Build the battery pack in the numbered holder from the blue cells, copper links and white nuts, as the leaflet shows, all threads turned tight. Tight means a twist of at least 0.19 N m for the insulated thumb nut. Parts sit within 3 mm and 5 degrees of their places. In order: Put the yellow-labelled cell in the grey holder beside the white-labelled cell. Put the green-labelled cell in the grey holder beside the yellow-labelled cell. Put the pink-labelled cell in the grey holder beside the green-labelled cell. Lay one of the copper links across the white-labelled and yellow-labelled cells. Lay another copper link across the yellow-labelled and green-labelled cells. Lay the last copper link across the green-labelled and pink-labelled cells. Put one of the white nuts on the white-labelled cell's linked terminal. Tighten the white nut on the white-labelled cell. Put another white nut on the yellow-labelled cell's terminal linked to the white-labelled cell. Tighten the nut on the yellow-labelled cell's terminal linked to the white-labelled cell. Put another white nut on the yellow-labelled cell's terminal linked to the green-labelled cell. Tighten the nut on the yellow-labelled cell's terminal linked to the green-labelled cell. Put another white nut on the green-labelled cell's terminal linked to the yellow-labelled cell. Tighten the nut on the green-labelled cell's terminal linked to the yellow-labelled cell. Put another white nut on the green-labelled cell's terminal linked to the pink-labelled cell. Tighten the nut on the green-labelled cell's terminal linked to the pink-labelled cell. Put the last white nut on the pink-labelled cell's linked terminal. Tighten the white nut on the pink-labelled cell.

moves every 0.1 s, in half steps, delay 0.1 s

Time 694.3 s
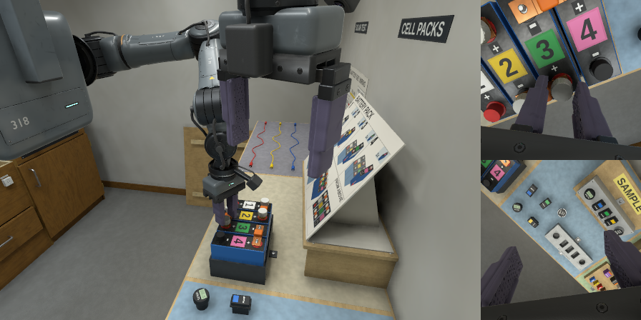C527 R509530312503600505572502431094e431465308 L490610383500600500435500424030e480508449

L500500500500382500500e502522506
L500500500500380500500e500508500
L500500500500380500500e500498500
L499500498500382500500e499500496
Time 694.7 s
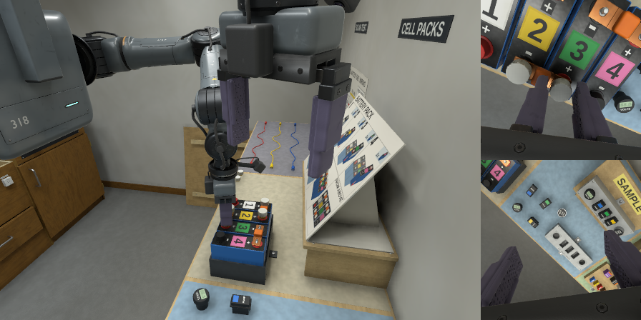C527 R509530312503600505572502431094e431465308 L490611383500600500530500405030e480513450

L502500499500382500500e499498496
L500502500500382500500e500502500
L500500500500382500500e500498500
L500500500498382501500e500494500
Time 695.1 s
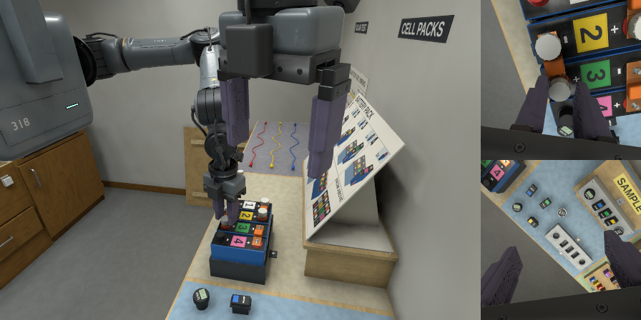C527 R509530312503600505572502431094e431465308 L490611383500600500593500463030e480513450

L500498500500382500500e500500500
L500500500500380500500e500502500
L497502500500382500500e500506500
L502498499500382500482e502512506
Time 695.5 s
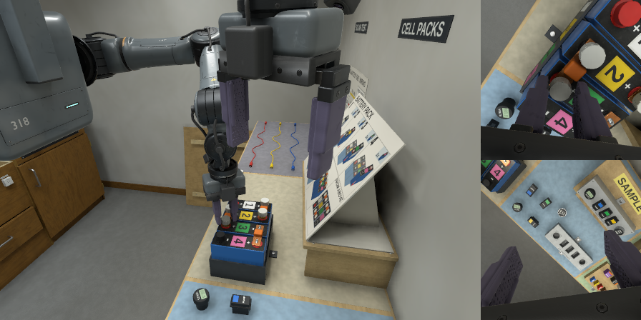C527 R509530312503600505572502431094e431465308 L490610383500600500592500540030e480513450

L500502500498380501500e501504504
L501500502500398500500
L501500502500482500500e498494494
L501500502500570500500
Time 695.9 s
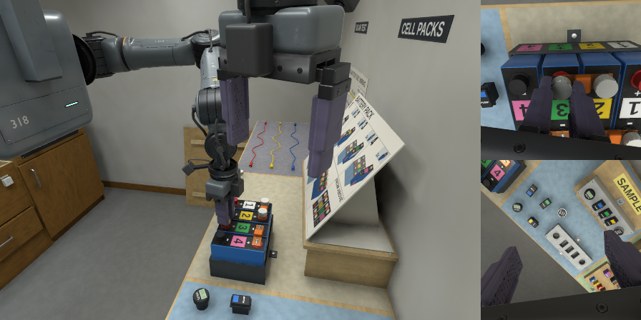C527 R509530312503600505572502431094e431464308 L490611383500600500540500592022e480514450

L501500502500610500500e497468490
L501500502500620500500
L501500502502620499500
L501500502502620499500
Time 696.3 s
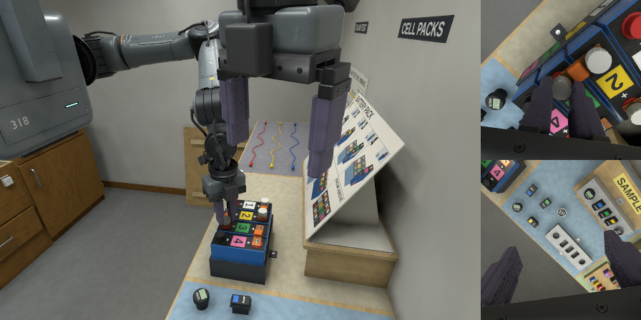C527 R509530312503600505572502431094e431465308 L490611383500600500594500535022e480508448

L501500502500620500500
L502500503500620500500
L502500503500620497500
L504500502500620497500e489464480
